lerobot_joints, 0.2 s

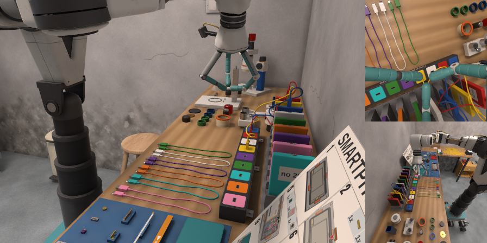R joints 90 36 -82 109 99 -80 33, 548 -5 201, -4 33 -94, 78 60 18, 12, tips 0 -13 168, 11 6 167, -11 6 167. Torso joints 378. Base. Camera 611 -766 409, -23 90 -36, 97 25 -1
{"j1.pos": 89.9, "j2.pos": 36.4, "j3.pos": -82.1, "j4.pos": 108.9, "j5.pos": 98.9, "j6.pos": -79.5, "j7.pos": 32.8, "grip.pos": 7, "thumb_x.pos": 0.0, "thumb_y.pos": -12.8, "thumb_z.pos": 167.6, "index_x.pos": 10.6, "index_y.pos": 6.3, "index_z.pos": 167.5, "middle_x.pos": -10.5, "middle_y.pos": 6.2, "middle_z.pos": 167.3, "t1.pos": 377.6, "forward.pos": 0.0, "left.pos": 0.0, "turn_left.pos": 0.0}

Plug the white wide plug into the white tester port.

{"j1.pos": 91.1, "j2.pos": 35.7, "j3.pos": -85.7, "j4.pos": 113.1, "j5.pos": 99.5, "j6.pos": -81.8, "j7.pos": 47.3, "grip.pos": 7, "thumb_x.pos": 0.0, "thumb_y.pos": -12.7, "thumb_z.pos": 167.7, "index_x.pos": 11.0, "index_y.pos": 6.3, "index_z.pos": 168.1, "middle_x.pos": -10.8, "middle_y.pos": 6.2, "middle_z.pos": 167.9, "t1.pos": 378.2, "forward.pos": 0.0, "left.pos": 0.1, "turn_left.pos": 0.0}
